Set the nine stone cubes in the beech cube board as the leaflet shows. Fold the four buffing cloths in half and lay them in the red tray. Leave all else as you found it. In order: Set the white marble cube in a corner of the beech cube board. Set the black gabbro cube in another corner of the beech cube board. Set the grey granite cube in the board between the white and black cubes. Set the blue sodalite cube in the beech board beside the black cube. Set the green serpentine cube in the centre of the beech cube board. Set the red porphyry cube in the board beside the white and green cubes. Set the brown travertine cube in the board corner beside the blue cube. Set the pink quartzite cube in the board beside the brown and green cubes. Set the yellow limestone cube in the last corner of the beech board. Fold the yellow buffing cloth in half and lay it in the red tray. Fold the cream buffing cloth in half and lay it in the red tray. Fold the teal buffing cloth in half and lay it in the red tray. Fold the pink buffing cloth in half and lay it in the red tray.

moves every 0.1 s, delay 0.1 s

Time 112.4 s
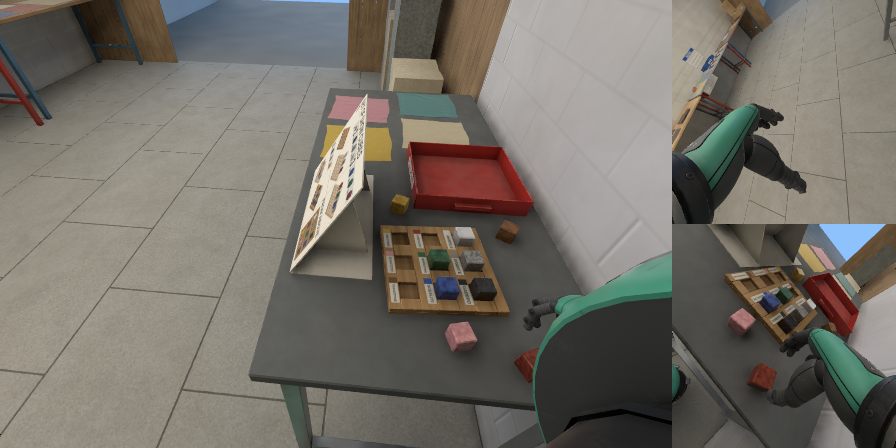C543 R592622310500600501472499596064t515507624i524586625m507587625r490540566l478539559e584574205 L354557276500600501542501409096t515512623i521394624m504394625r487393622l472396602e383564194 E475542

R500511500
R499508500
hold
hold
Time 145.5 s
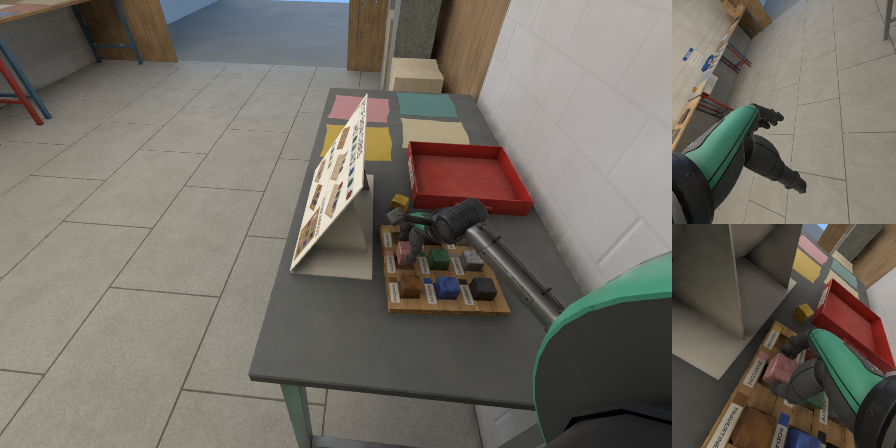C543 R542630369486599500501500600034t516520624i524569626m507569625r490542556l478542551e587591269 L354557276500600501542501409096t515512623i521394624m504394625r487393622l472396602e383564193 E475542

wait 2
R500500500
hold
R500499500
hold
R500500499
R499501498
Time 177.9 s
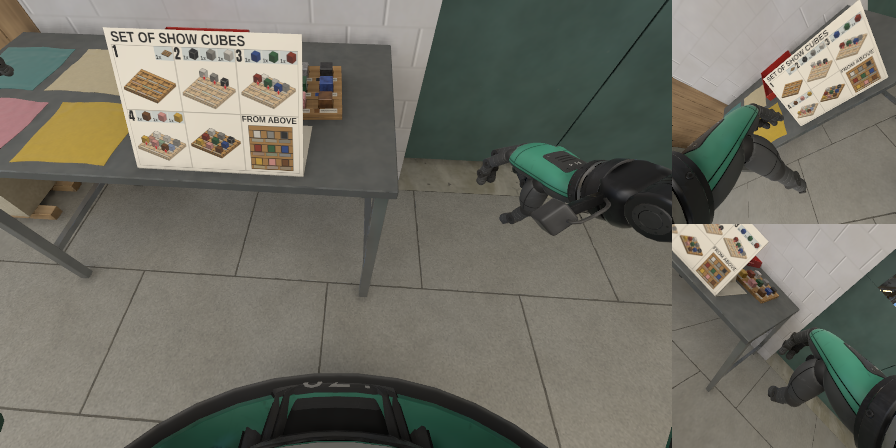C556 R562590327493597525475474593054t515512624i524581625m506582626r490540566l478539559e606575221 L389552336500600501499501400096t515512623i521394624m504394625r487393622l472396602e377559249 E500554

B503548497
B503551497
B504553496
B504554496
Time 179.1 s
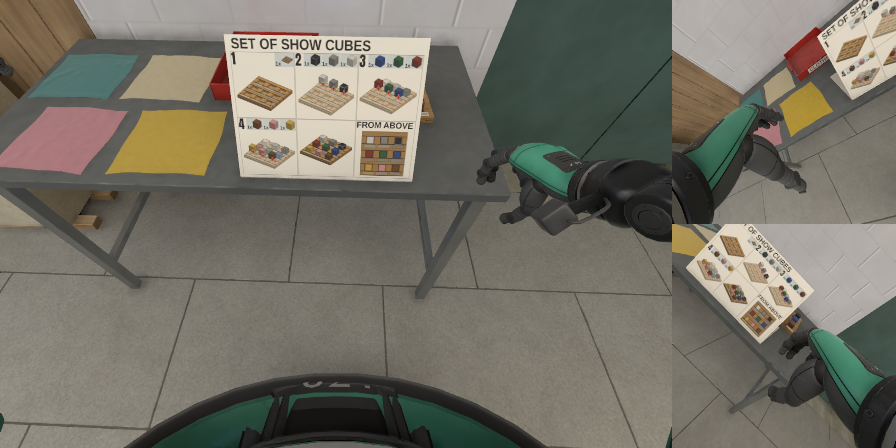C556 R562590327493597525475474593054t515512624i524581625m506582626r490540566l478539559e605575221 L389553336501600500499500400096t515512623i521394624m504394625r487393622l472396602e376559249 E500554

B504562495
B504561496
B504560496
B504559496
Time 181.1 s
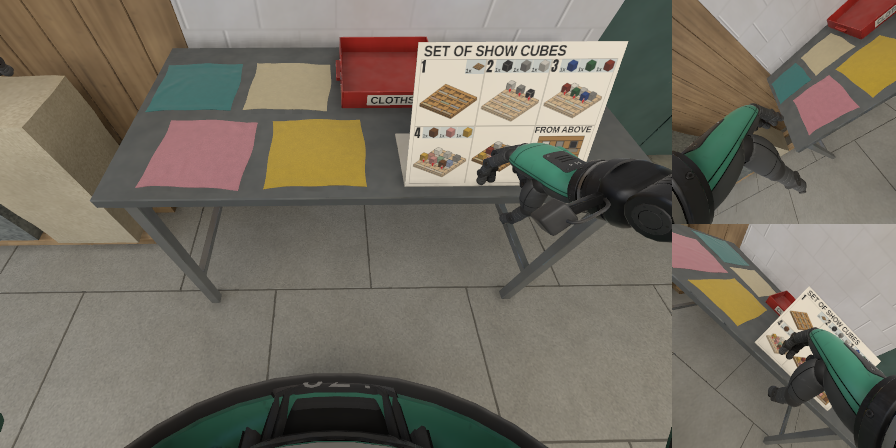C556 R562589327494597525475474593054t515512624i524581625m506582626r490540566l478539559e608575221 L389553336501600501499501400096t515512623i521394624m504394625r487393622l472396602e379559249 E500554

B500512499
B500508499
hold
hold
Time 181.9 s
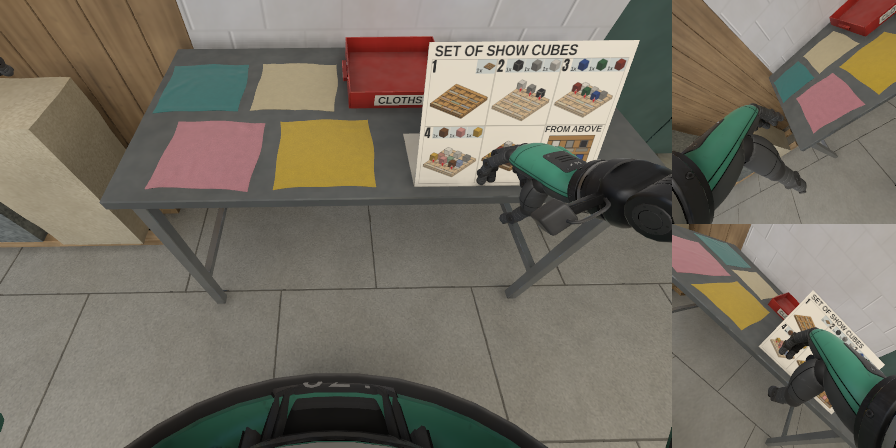C556 R562590327493597525475474593054t515512624i524581625m506582626r490540566l478539559e608575221 L388552336500600501499501400096t515512623i521394624m504394625r487393622l472396602e379559249 E500554

R499498500 L499499500
R500493500e499495500 L500493500e500493499
R501485500e498488499 L501484499e500484498
R501479500e498481499 L501478499e500477498
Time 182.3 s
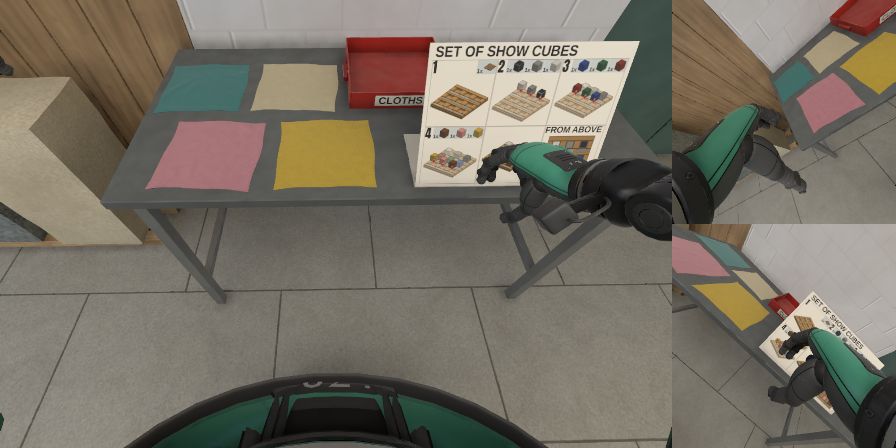C556 R562589327493597525475474593054t515512624i524581625m506582626r490540566l478539559e608575221 L389552336501600500499500400096t515512623i521394624m504394625r487393622l472396602e380559249 E500554

R500480499e498480499 L500479500e500477498
R500484499e498482498 L499484500e500481498
R500492500e498490499 L500492501e500489498
hold
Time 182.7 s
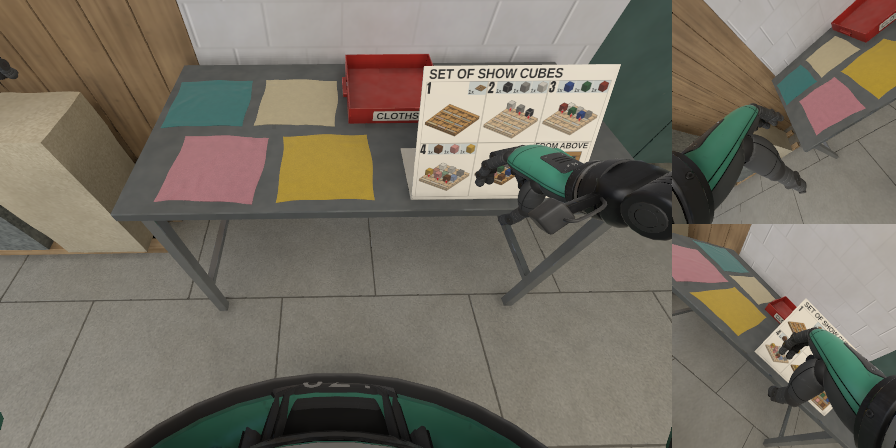C554 R562590329493597525475474593054t515512624i524581625m506582626r490540566l478539559e607576223 L388552338500600501499501400096t515512623i521394624m504394625r487393622l472396602e379559250 E500554

hold
hold
hold
hold
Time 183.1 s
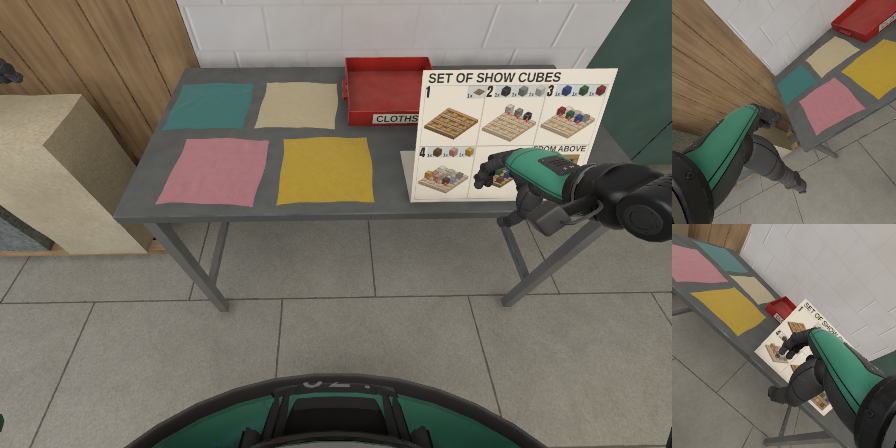C554 R562591329493597525475475593054t515512624i524581625m506582626r490540566l478539559e607577223 L389553338501600500499500400096t515512623i521394624m504394625r487393622l472396602e380559250 E500554

hold
Li501500500r500511501l500502501
Li502500500m501500500r500542494l502524507
Li502500500m502500500r502563467l506554496
Lr503550448l507561468
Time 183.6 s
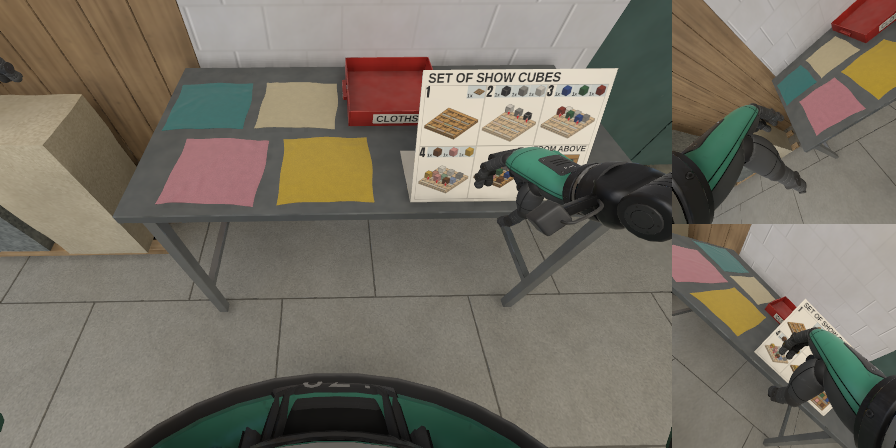C554 R562590329493597525475474593054t515512624i524581625m506582626r490540566l478539559e607577223 L389553338501600501499501400096t515512623i522395624m504394625r487410622l472403606e380559250 E500554

Lr502523457l505538455
Ll501511465
Ll500500486
Ri500501500 L500500500i501502501r500499495l500499494
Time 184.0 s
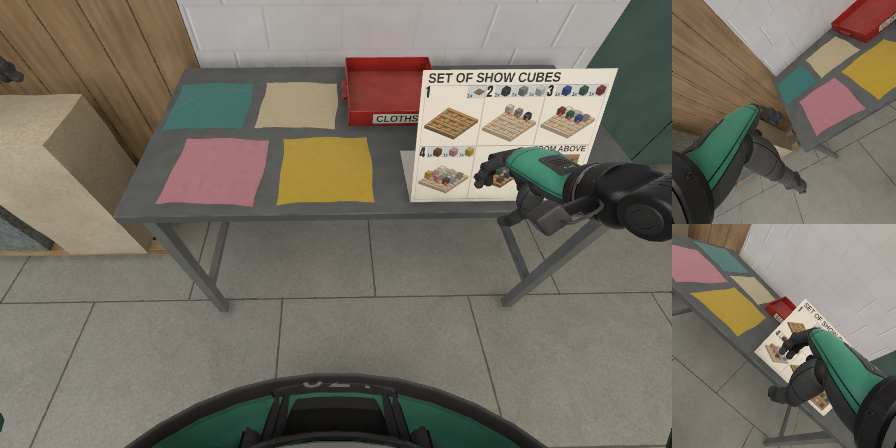C554 R562590329493597525475474593054t515512624i524581625m506582626r490540566l478539559e607577223 L389553338501600501499501400096t515512623i523394624m506394625r490460572l479463570e380559250 E500554

R498501499t500497500i500503500m500503500 L505504498t500494501i500509501m500506500
R494505498499500500500 L513511496500501500500t500489501i500514501m500512500
R490509496498500499500 L521518494500502500500t500489501i500512500m500512500
R487511495498500499500 L528524492500503500500t500488500i500510500m500512500
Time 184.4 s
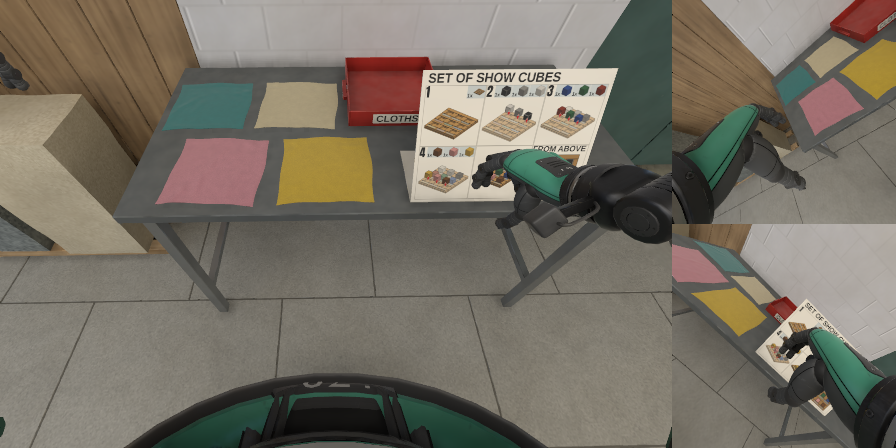C554 R561591329493597524475475593057t515511624i524583625m506583626r490540566l478539559e607577223 L390554338500600501499501400094t515509624i523401626m506397625r490460567l478461560e380561249 E500554

R485511495498500499500 L532527491t500488500i500504500m500511500
R485512494497500499500 L533527491500502500500t500495500i500504500m500505500
R485513494497500500500 L533527491500503500500i500499500
R485513494498500500500 L532527491499503500500t500488500i500506500m500505500r500500499l501500498
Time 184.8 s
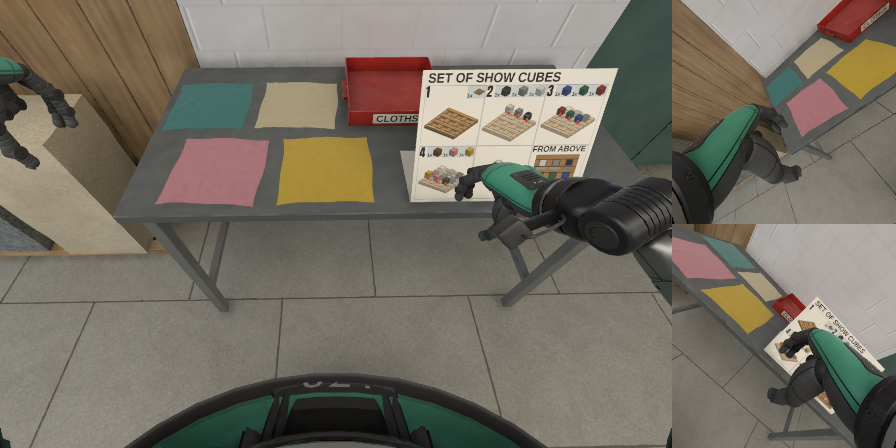C554 R555597326495598520475479595060t515510624i524584625m506584626r490540566l478539559e605579224 L404566334500600501495501400065t515493624i523413626m506414625r490460566l478461560e384569245 E500554

R485512495498500499500 L532527491499503500500t500497500i500502500m500503500r501500500l501500500
R485512495497500499500 L532527491500503500500t500489499i500506499m500506499r500500499l500500499
R485513494497500499500 L532528491500503500500t500504500i500499500m501499500r500500501l500500501
R485513494497500500500 L532527491500503500500
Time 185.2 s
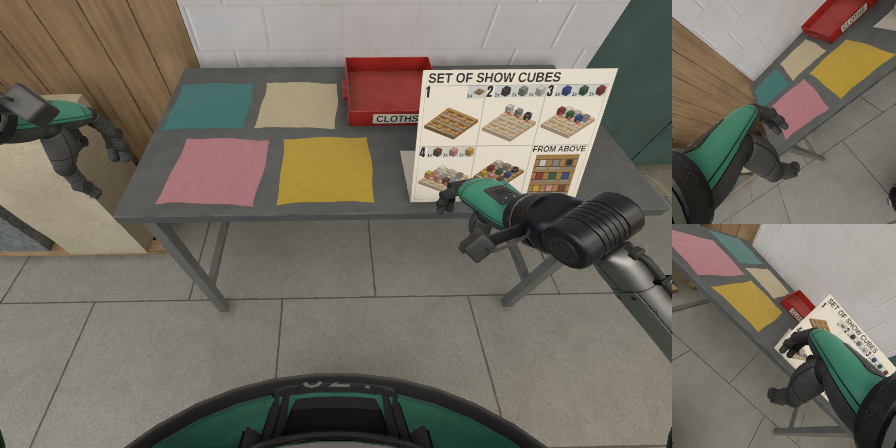C554 R548603324496599516475483595060t515510624i524584625m506584626r490540566l478539559e602582225 L419579330500600500491500400055t515487624i523417625m506417625r490460566l479461559e388575239 E500554

R485513494497500500500 L533527491500503500500
R485513494497500499500 L533527491500503500500m500499500
R485512494498500499500 L532527492
R485512495498500499500 L532527492500503500500
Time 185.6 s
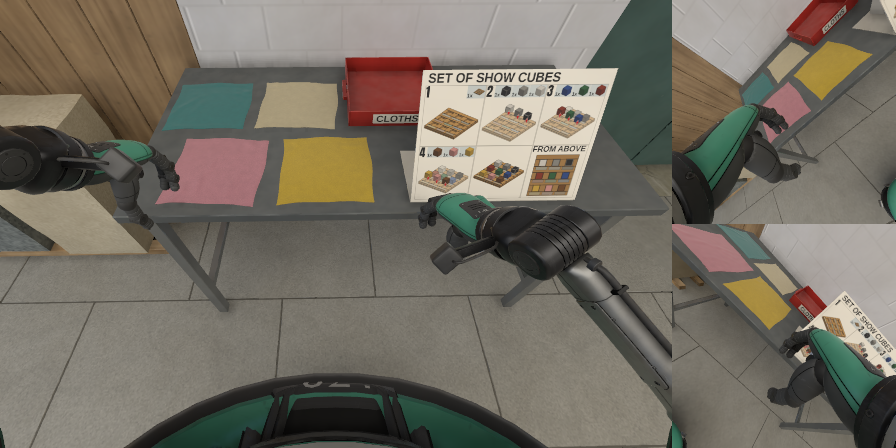C554 R542608322496599512475487596060t515510624i524584625m506584626r490540566l478539559e598585226 L431589326500600500487500401059t515490625i523416626m507416625r490460567l479461560e392579235 E500554

R485513495497500499500 L532527491500503500500
R485513494497499500500 L532527491500503499500
R485513494497499500500 L532527491500503499500
R485512494498500499500 L532527491500503500500
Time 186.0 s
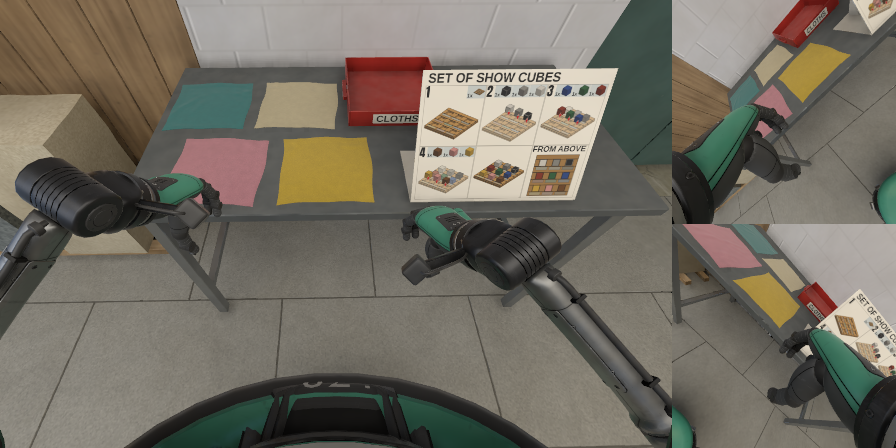C554 R535615319498600508474492596060t515510624i524584625m506584626r490540566l478539559e594588226 L447603322500600500482500402060t515491625i523416626m507415625r490460567l479461560e397583232 E500554

R485512494498500499500 L533527491500502500500
R485513495497500499500 L532528491500502500500
R485513495497500500500 L532528491500503500500
R485513494497500500500 L532527491500503500500
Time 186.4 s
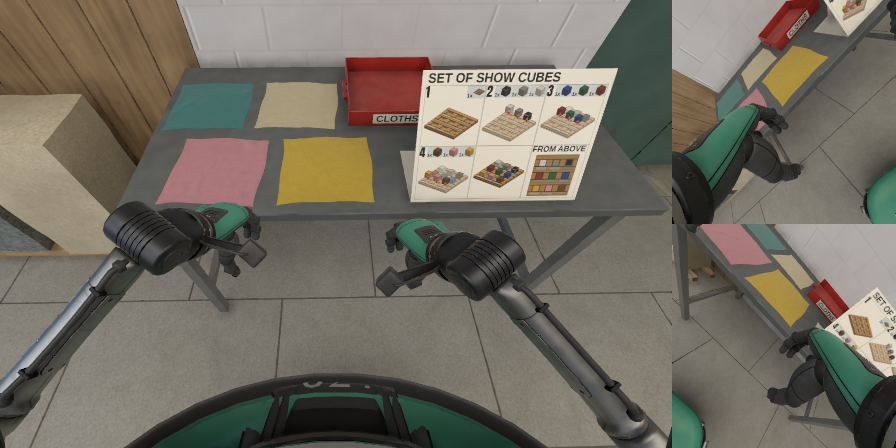C554 R529620317499600504474495596060t515510624i524584625m506584626r490540566l478539559e589591227 L460613318500600500479500402060t515491625i523416626m507415625r490460567l479461560e403588231 E500554

R487511495498500499500 L528522492500502500500
R491508497499500499500 L521517494500502500500
R494504498499500500500 L512510497
hold
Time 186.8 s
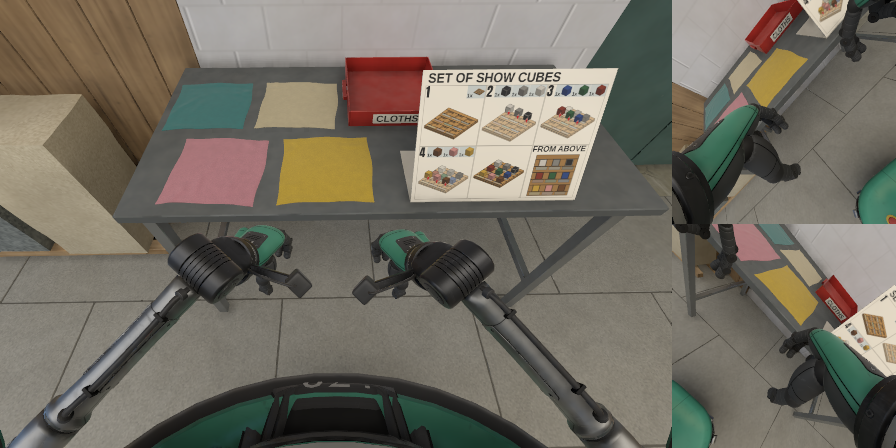C554 R523625314500600500474500597060t515510624i524584625m506584626r490540566l478539559e584593227 L474625314499600500475500403060t515491625i523416626m507415625r490460567l479461560e410592230 E500554

hold
hold
Re511495508
Re526487520
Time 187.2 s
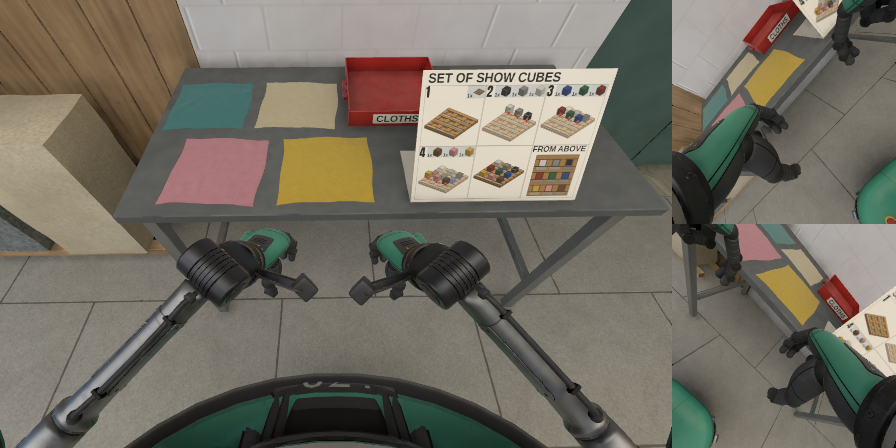C554 R522626314500600500474500597060t515510624i524584625m506584626r490540566l478539559e584594227 L475626314500600500474500403060t515491625i523416626m507415625r490460567l479461560e410592229 E500554

R501501500e533482528 L500500500
R502501500e532479530
R502500500500500500500e528478530
Re524476529
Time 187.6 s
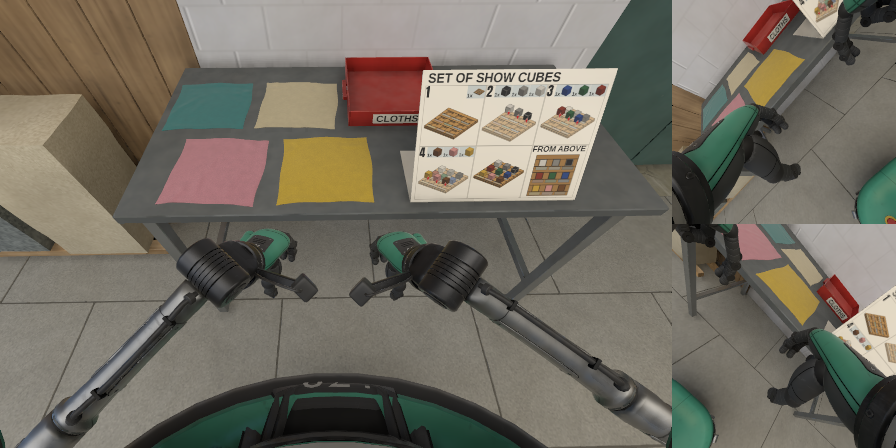C554 R522626314500600500474500597060t515510624i524584625m506584626r490540566l478539559e596587238 L475626314500600500474500403060t515491625i523416626m507415625r490460567l479461560e410592229 E500554

R500500500e520476528
R501500500e517476527
Re514477526
Re511477525
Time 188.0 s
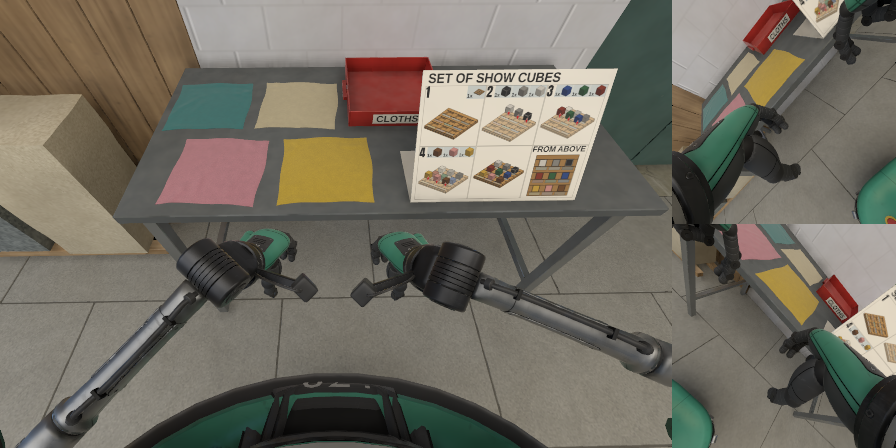C554 R522626314500600500474500596060t515510624i524584625m506584626r490540566l478539559e605577250 L475626314500600500474500403060t515491625i523416626m507415625r490460567l479461560e410592229 E500554

Re508477524
R501500500500500500500e506477522
R501500500e505478521
Re503478521
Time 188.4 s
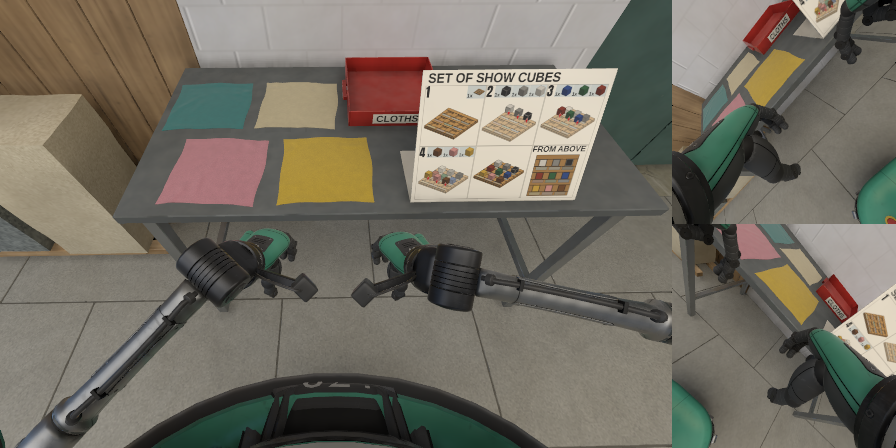C554 R522626314500600500474500596060t515510624i524584625m506584626r490540566l478539559e609567261 L475626314500600500474500403060t515491625i523416626m507415625r490460567l479461560e410592229 E500554

Re502478521
R501499501e500477520
Re499478519
Re497477519
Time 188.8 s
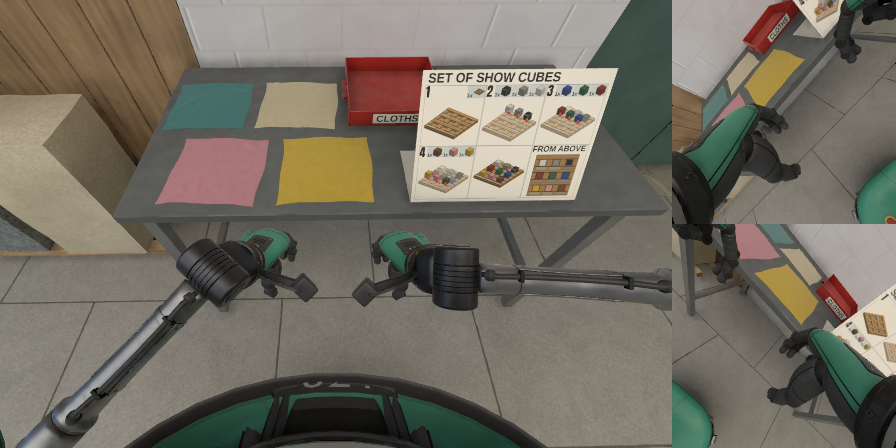C554 R522626314500600500474500596060t515510624i524584625m506584626r490540566l478539559e610557269 L475626314500600500474500403060t515491625i523416626m507415625r490460567l479461560e410592229 E500554

R500500500500501500500e495477520
Re494476520
Re492476520
Re494481515
